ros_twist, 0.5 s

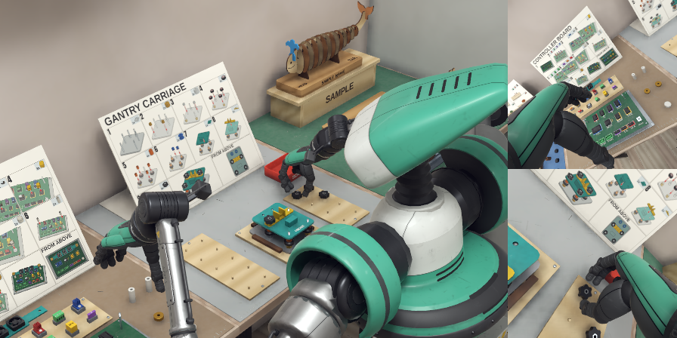R 556 -286 876, 0 -1 -100, 99 14 0, 32, tips 15 23 124, 24 70 125, 6 71 125, -10 40 66, -21 39 59. L 363 380 1115, 0 0 -100, -100 0 0, 96, tips 15 12 123, 21 -106 124, 4 -106 125, -13 -107 122, -28 -104 102. Base. Camera -591 1088 2065, 58 -61 -53, -73 -68 -1

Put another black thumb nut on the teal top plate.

right_twist: {linear: {x: -0.001, y: 0.001, z: -0.021}, angular: {x: 0.00, y: 0.00, z: 0.00}}
right_gripper: {position: 0.032}
right_thumb: {thumb_x: 0.000, thumb_y: 0.000, thumb_z: 0.000}
right_index: {index_x: 0.000, index_y: 0.000, index_z: 0.000}
right_middle: {middle_x: 0.000, middle_y: 0.000, middle_z: 0.000}
right_ring: {ring_x: 0.000, ring_y: 0.000, ring_z: 0.000}
right_little: {little_x: 0.000, little_y: 0.000, little_z: 0.000}
left_twist: {linear: {x: 0.000, y: 0.000, z: 0.000}, angular: {x: 0.00, y: 0.00, z: 0.00}}
left_gripper: {position: 0.096}
left_thumb: {thumb_x: 0.000, thumb_y: 0.000, thumb_z: 0.000}
left_index: {index_x: 0.000, index_y: 0.000, index_z: 0.000}
left_middle: {middle_x: 0.000, middle_y: 0.000, middle_z: 0.000}
left_ring: {ring_x: 0.000, ring_y: 0.000, ring_z: 0.000}
left_little: {little_x: 0.000, little_y: 0.000, little_z: 0.000}
cmd_vel: {linear: {x: 0.000, y: 0.000}, angular: {z: 0.000}}
